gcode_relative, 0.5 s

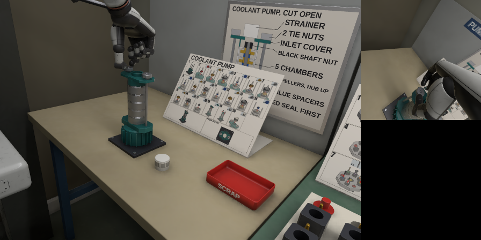R 534 -33 253, 1 -1 -100, 90 43 0, 17, tips 24 40 154, 24 94 157, 9 62 105, -14 58 93, -30 55 84. Base. Camera 46 -711 457, 68 61 -41, 69 -72 7

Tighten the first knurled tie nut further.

G91 G1 X0.1 Y-0.2 Z-0.4 A0.0 B0.0 C0.0 S8.5
M100 (thumb) 1.7 5.0 0.0
M100 (index) 0.2 -7.8 0.6
